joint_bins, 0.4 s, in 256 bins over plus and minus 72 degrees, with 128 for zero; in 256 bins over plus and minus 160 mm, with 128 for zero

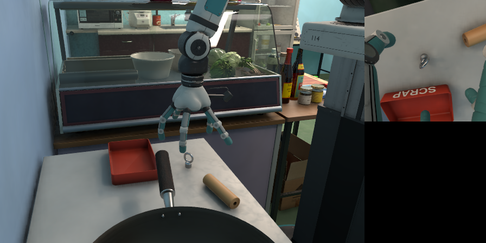R joints 15 49 108 0 22 -25, 535 -129 104, 1 0 -100, 99 17 1, 139, tips 0 -77 147, 113 -37 129, 45 63 147, -45 63 147, -112 -37 129. Torso joints 862. Base. Camera 965 550 480, -47 -79 -38, -86 50 2

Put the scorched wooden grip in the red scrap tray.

121 117 136 112 122 159 180 128 134 128 128 128 128 122 120 128 134 119 128 128 128 128 128 128 128 128
